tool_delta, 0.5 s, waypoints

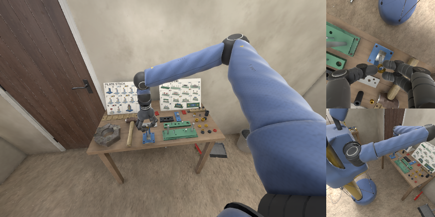R -111 584 516, -2 100 -1, -87 -2 -49, 9, tips 0 -18 159, 15 14 160, -15 14 160. Base. Head -14 38. Camera 1500, 0 62 78, 100 0 0

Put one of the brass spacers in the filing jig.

R500499536500500500491t500505498i500496498m500497499 B500499500
